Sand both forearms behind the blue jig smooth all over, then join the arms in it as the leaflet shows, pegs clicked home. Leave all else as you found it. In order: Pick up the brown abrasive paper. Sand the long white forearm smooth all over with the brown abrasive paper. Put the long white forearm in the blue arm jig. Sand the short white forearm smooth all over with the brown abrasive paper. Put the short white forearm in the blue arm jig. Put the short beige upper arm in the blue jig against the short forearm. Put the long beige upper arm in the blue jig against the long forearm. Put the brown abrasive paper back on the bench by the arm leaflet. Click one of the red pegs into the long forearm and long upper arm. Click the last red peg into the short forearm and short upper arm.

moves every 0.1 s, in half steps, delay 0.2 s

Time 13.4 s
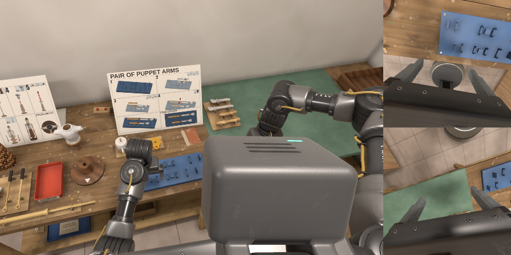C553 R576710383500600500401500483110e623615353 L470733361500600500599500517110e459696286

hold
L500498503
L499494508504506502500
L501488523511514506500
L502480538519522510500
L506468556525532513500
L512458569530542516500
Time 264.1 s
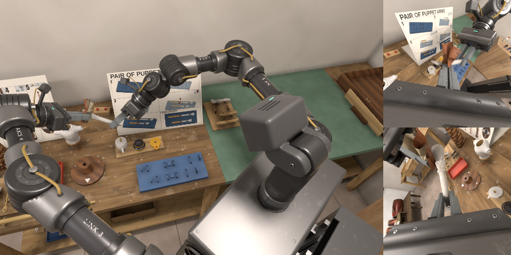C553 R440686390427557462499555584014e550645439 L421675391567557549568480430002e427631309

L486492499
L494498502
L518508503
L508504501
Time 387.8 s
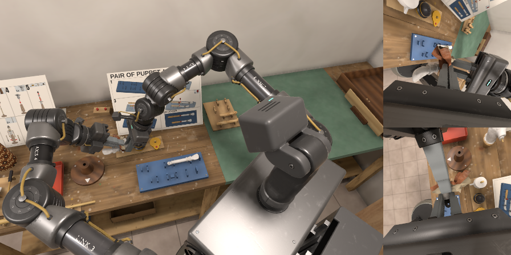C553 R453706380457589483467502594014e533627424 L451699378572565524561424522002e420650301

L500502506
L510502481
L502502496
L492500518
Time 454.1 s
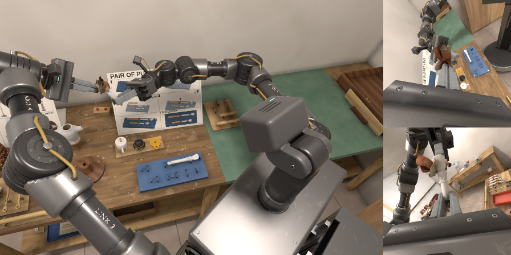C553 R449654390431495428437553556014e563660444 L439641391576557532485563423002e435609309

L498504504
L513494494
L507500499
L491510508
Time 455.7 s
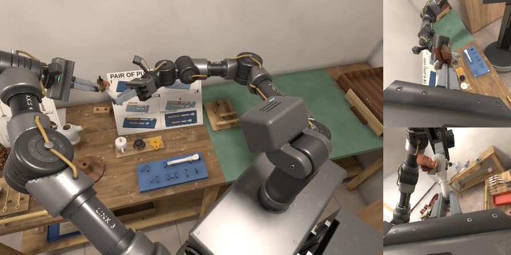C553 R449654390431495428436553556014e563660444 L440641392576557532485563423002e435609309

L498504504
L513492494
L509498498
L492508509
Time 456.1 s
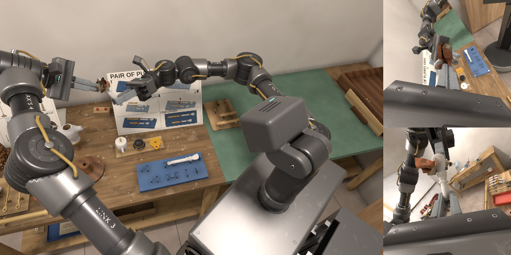C553 R449654390431495427436553556014e563660444 L440641392576557532485563423002e435609309

L498504504
L513492494
L506498498
L491510508
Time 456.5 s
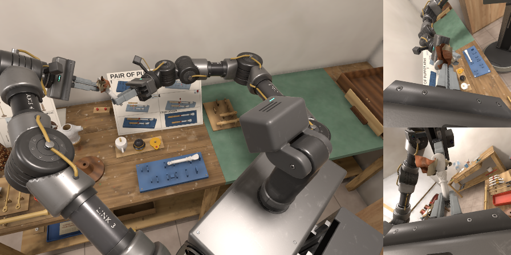C553 R449654390431495428437553556014e563660444 L440641392576557532485563423002e435609309

L498506504
L513492494
L507496499
L491510511
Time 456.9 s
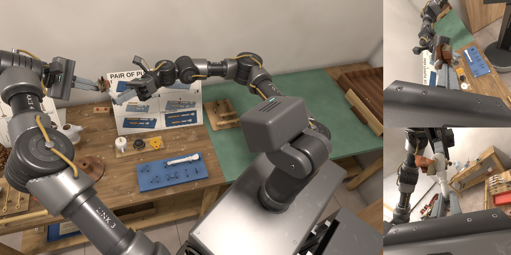C553 R449654390431495427436553556014e563660444 L440641392576557532485563423002e435609310

L491512511
L503502503
L507496496
hold
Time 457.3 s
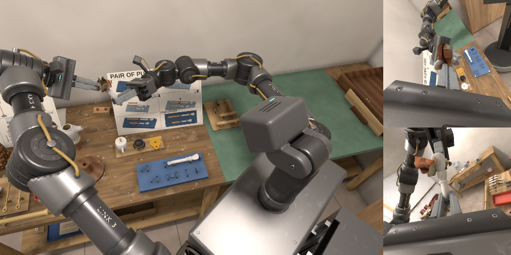C553 R449654390431495428437554556014e563660444 L440641393576557531485563423002e436610311

L505498496
hold
hold
hold
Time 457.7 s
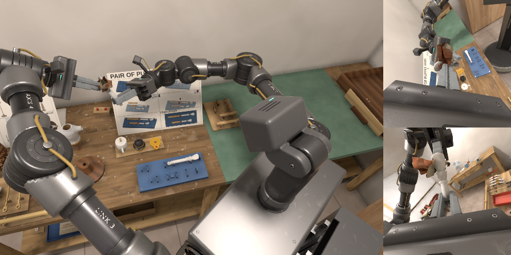C553 R449654389431494427436553556014e563660444 L441640392576557532485563424002e436610311

hold
hold
hold
hold
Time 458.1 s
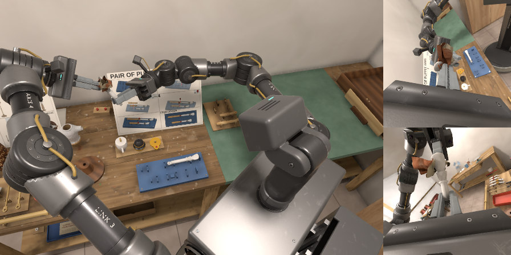C553 R449654390431494427436553556014e563660444 L440640392576557532485563424002e436610311

hold
hold
hold
hold
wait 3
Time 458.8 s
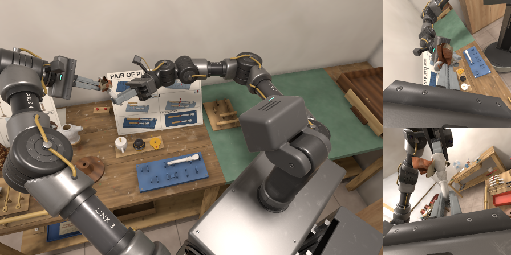C553 R449654389431494427436553556014e563660444 L440640392576557532485563424002e436610311

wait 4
L502500487502498499500
L502500475505496496500
L507498462512492489500
L511498458515488484500
L518498460520484480500
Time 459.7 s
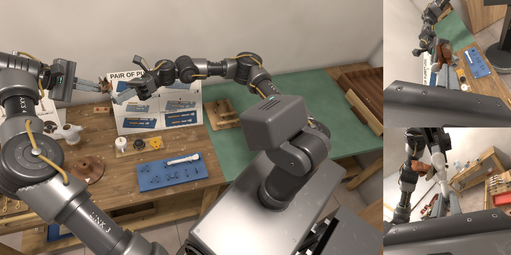C553 R449654390431494427436553556014e563660444 L442641389577554535489565425002e430610303

L521496466521482482500
L514494480516488488500
L505494490
hold
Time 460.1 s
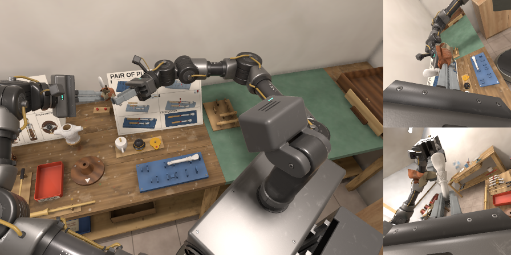C553 R448654389431495427437553556014e563660444 L445640382577540549503575434002e417625285

L503500503
hold
hold
hold
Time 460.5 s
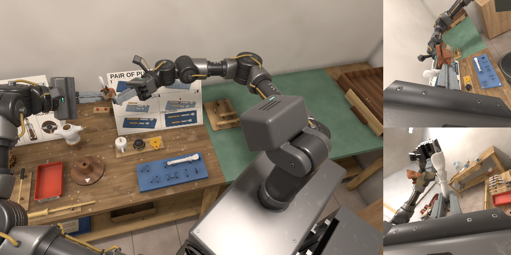C553 R449654390431495427436553556014e563660444 L445640382577540549504575434002e416626285

hold
L501500502500498500500
L498502501
L491514505
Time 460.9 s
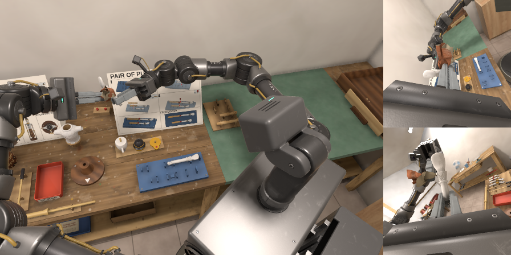C553 R449654389431495427436553556014e563660444 L445640382577539550504575434002e416626284

L484526509497502500500
L486536517496502501500
L491538524497502503500
L504534526
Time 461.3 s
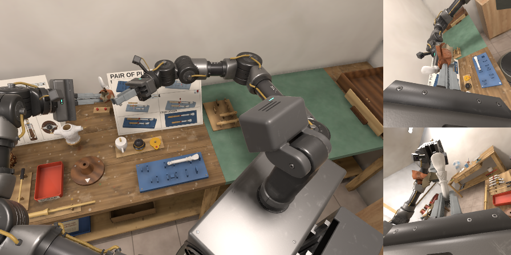C553 R449654389431495427437553556014e563660444 L443644384577540549504574433002e417626287

L510522521
L515512514
L511506509
L508502506
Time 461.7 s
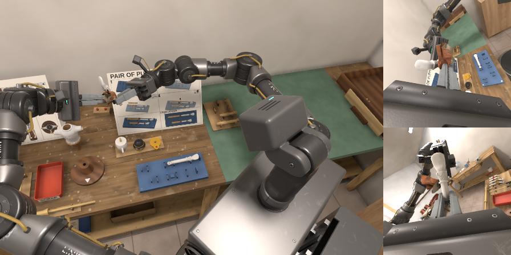C553 R449654390431495427436553556014e563660444 L444649388577541548503574433002e418628291

hold
hold
hold
hold
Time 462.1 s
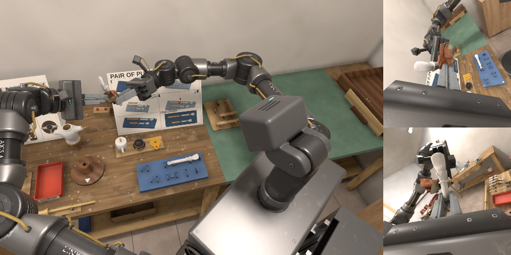C553 R449654389431495428437553556014e563660444 L445649389577541548503574433002e418629292

L497504503
L494506508
L503500503
L519486489
L513490491
L487508509
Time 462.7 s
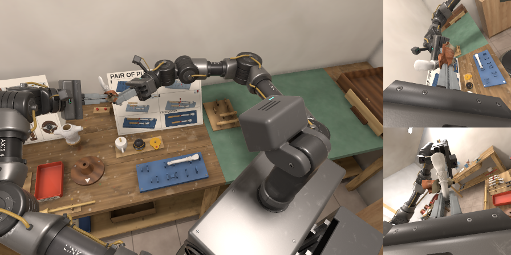C553 R449654390431495427437553556014e563660444 L446649389577541548503574433002e418629291

L485512513
L509494498
L516488494
L492504507
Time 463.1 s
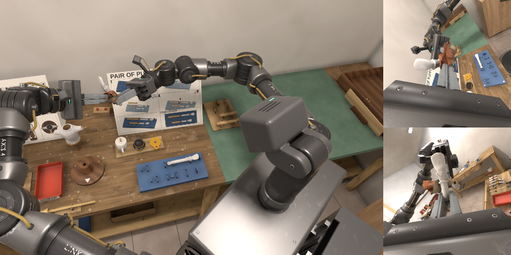C553 R449654390431494428437553556014e563660444 L445650390577541548503574432002e418629292

L489508509
L512494495
L515490492
L491504508
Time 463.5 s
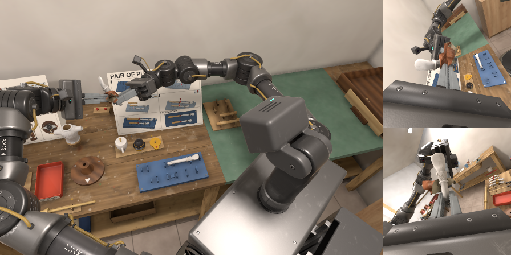C553 R449654390431494428436553556014e563660444 L445650390577541548503574432002e418629293

L488508511
L512492495
L515490492
L492508507
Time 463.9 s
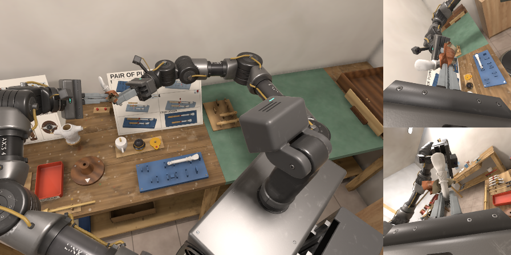C553 R449654390431494428436553556014e563660444 L445649390577541548503574433002e419629293

L488510511
L512494495
L515490492
L494506508
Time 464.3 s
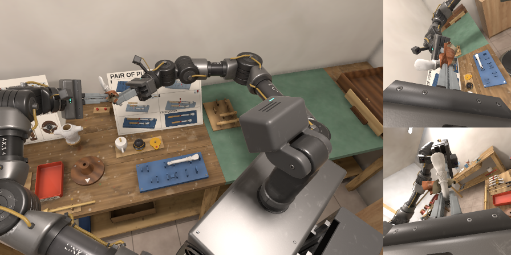C553 R449654390431494428436553556014e563660444 L445649390577541548503574433002e419629293

L488510511
L510494494
L513490491
L492506507
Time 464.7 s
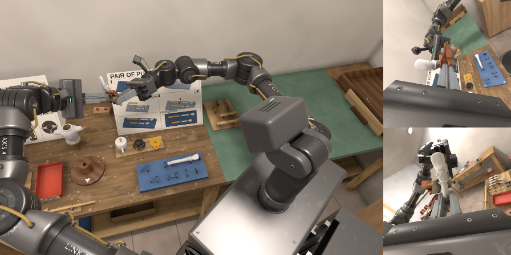C553 R449654390431494428437553556014e563660444 L446649390577541548503574433002e419629293

L488510511
L510494496
L513490494
L492506507
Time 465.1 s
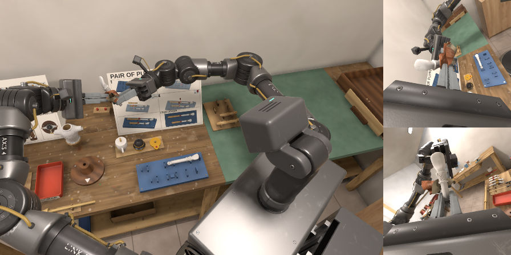C553 R449654390431494428436553556014e563660444 L445649390577541548503574433002e419629293

L489510509
L510494494
L515490492
L494506508
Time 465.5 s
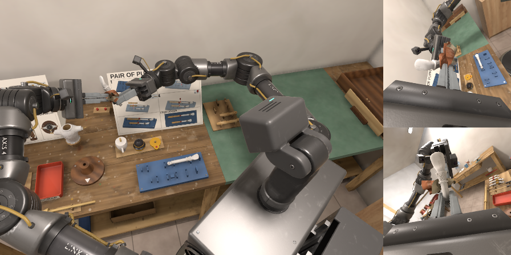C553 R449654390431494428436553556013e563660444 L446649390577541548503574433002e419629293

L488510511
L509494495
L512490492
L492506507
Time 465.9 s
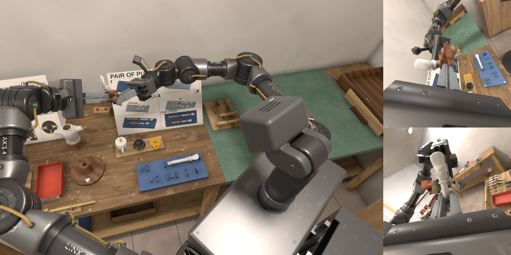C553 R449654390431494428436553556014e563660444 L446649390577541548503574433002e419629293

L488510511
L512494495
L515490492
L492506507
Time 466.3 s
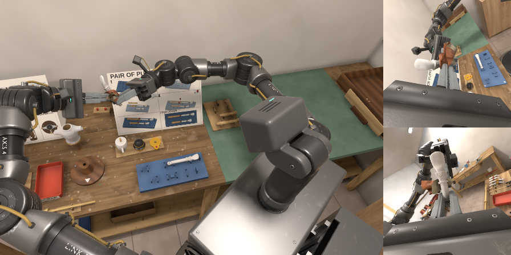C553 R449654390431494427436553556014e563660444 L446649390577541548503574433002e419629293

L487510509
L510492494
L515490492
L492506509
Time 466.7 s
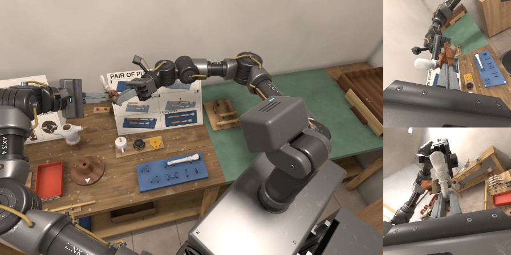C553 R449654390431494427436553556014e563660444 L446649390577541548503574433002e419629293

L488510511
L509494495
L515492492
L492506507
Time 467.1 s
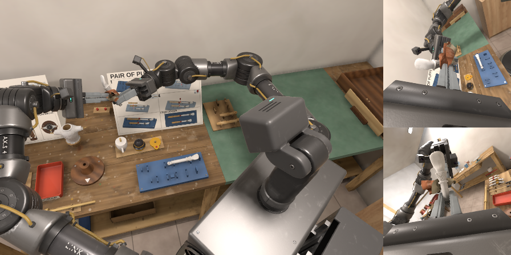C553 R449654390431494427436553556014e563660444 L446649391577541548503574433002e419629294

L488510511
L510492494
L515490492
L494506508
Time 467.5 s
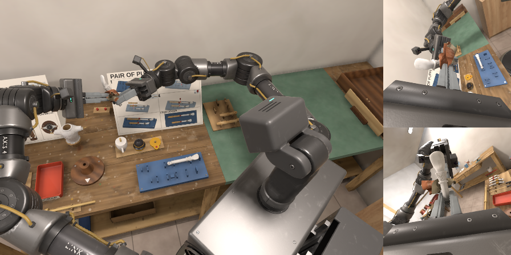C553 R449654390431494428436553556014e563660444 L446649391577541548503574433002e419629294

L488510511
L509494495
L515490492
L491506508
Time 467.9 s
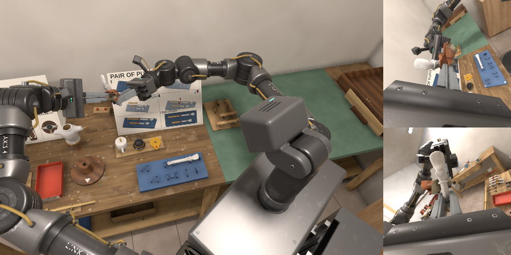C553 R449654390431494428437553556014e563660444 L446649391577541548503574433002e419629294

L483514514
L495504507
L510494496
hold
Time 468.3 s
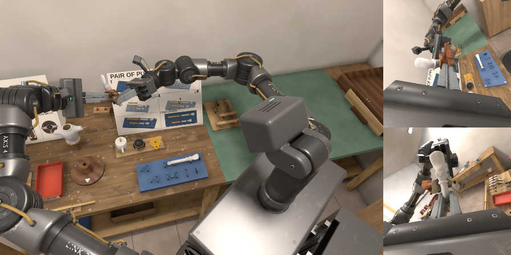C553 R449654390431494428437553556014e563660444 L445650392577541548503574433002e419629295

L506496495
hold
hold
hold
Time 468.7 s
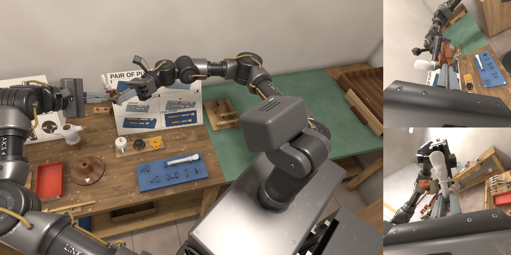C553 R449654389431494427436553556014e563660444 L446649390577541549503574433002e419629294

hold
hold
L503504497494506505500
L503508497488512511500
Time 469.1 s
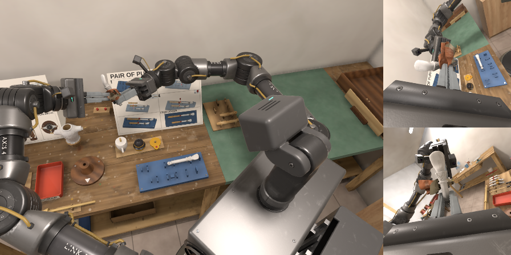C553 R449654390431494427436553556014e563660444 L446649391577541548503574433002e419629294

L506508500486512512500
L507506502489510509500
L503504500492504507500
hold
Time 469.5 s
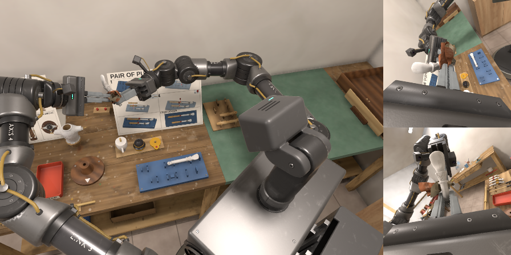C553 R449654390431495428437553556014e563660444 L447650390578549540494569427002e424621300

L499502498
hold
hold
hold
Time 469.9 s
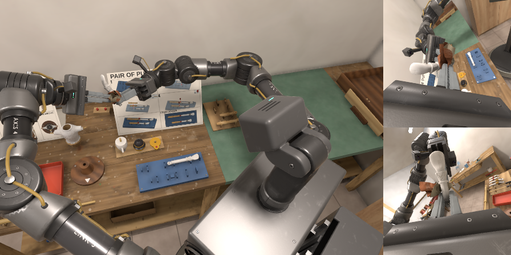C553 R449654390431495428437553556014e563660444 L446651390577551538492567426002e425620301

L498504504
L492508509
L500502503
L516488488
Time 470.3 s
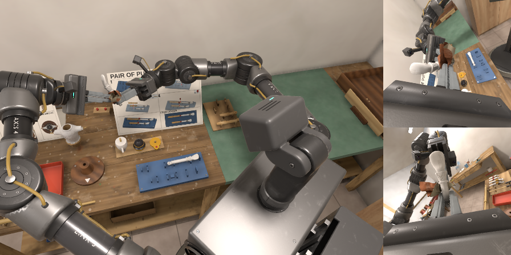C553 R449654390431495428437553556014e563660444 L446651391577551538492567426002e425620302

L513490491501500502500
L489510509
L488512513
L510494496
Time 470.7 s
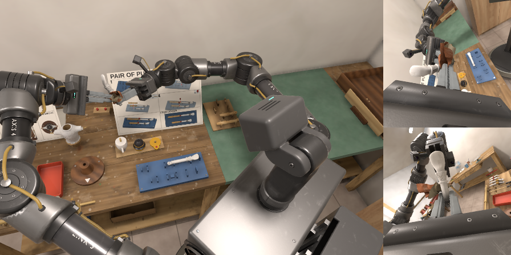C553 R449654389431495428436553556014e563660444 L447650390577551539492568427002e425620301

L515490492
L492506507
L489508509
L512494495
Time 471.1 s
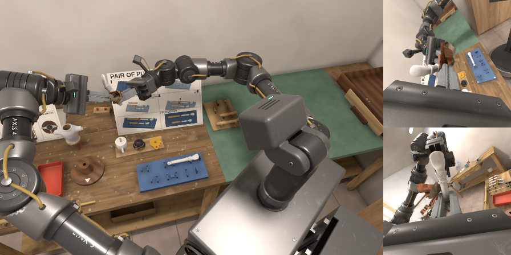C553 R449654390431495428437553556014e563660444 L447650390577551539492568427002e425620301

L515492492
L492508507
L489510509
L512492495
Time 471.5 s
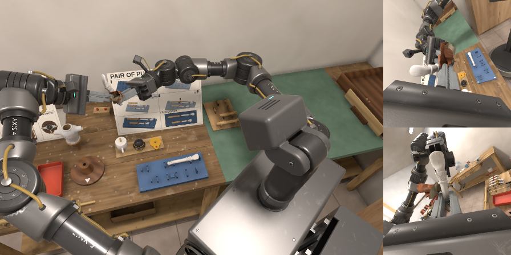C553 R449654390431495428437553556014e563660444 L447651390577551539492567427002e425620301

L515490492
L494508508
L488510511
L509494495
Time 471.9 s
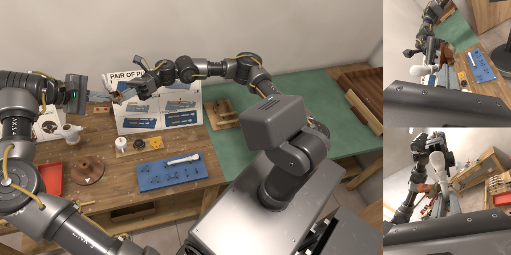C553 R449654390431495428437553556014e563660444 L447650390577551539492567427002e425620301

L515490492
L494508508
L489510509
L512494495
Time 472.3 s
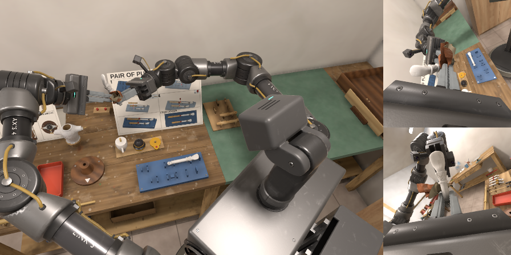C553 R449654390431494428436553556014e563660444 L447650390577551539492568427002e425620301

L513490494
L491508508
L489510509
L512494495
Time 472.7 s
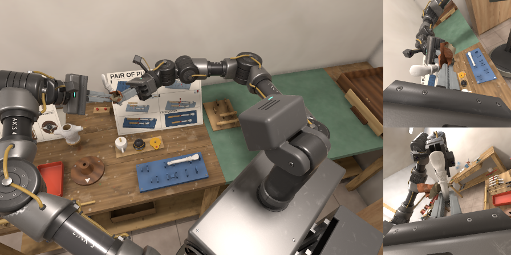C553 R449654390431495428437553556014e563660444 L447650390577551539492568427002e425620301

L515490492
L492506507
L489510509
L512494495
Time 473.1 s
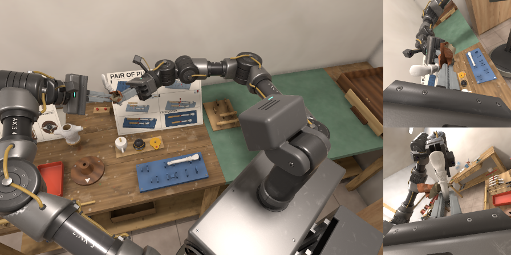C553 R449654390431495428437553556014e563660444 L447650390577551539492568427002e425620301

L515492492
L492506507
L488510511
L510492496
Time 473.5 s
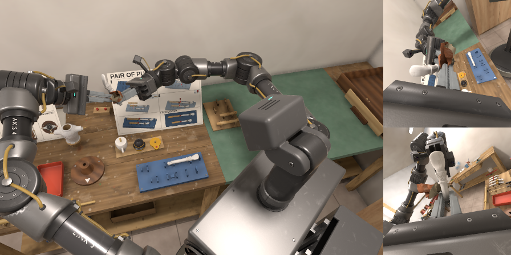C553 R449654390431495428436553556014e563660444 L447651390577551539492568427002e425620301

L515492492
L492508507
L489510509
L512492495
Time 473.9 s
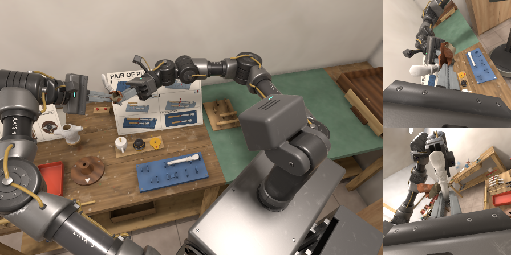C553 R449654390431494427436553556014e563660444 L447651390577551539492568427002e425620301

L515490492
L494508508
L489510509
L512494495
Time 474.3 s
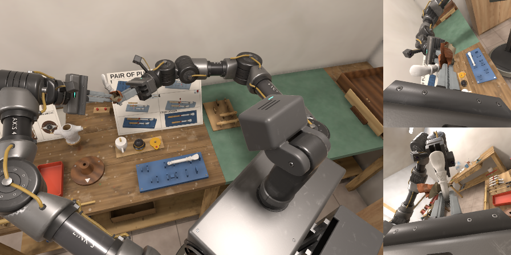C553 R449654390431494428436553556014e563660444 L447650390577551539492568427002e425620301

L513490494
L491508508
L489510509
L513492494
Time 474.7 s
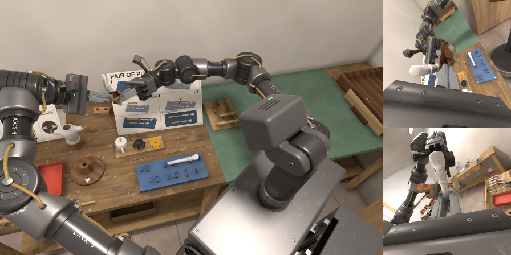C553 R449654390431494428437553556014e563660444 L446651390577551539492568427002e425620302

L515490492
L491508508
L489510509
L512492495
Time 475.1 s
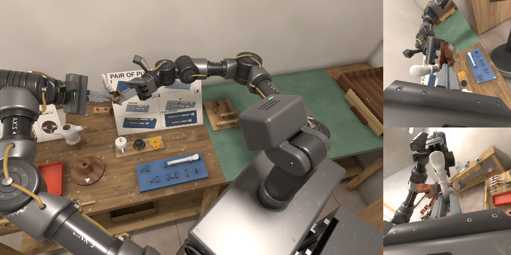C553 R449654390431495428437553556014e563660444 L447650390577551539492568427002e425620302

L515490492
L491508508
L488510511
L512494495
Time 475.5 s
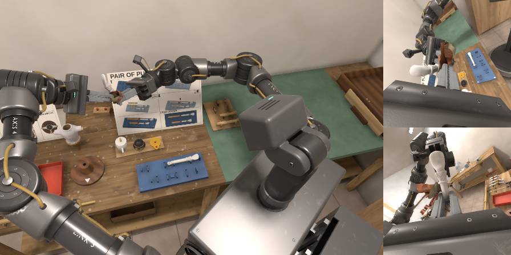C553 R449654389431494428436553556014e563660444 L447650390577551539492568427002e425620302

L515490492
L492508507
L483514514
L498504507
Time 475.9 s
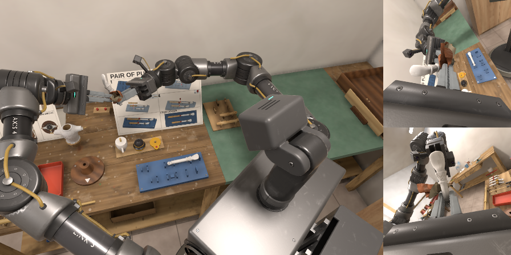C553 R449654390431494428436553556014e563660444 L447650390577551539492568427002e425620302

L509494498
L509494492
hold
hold
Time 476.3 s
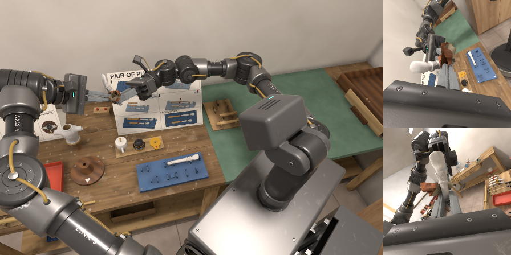C553 R449654390431494427436553556014e563660444 L446651391577551539492567427002e425620302

L503500503
hold
hold
hold
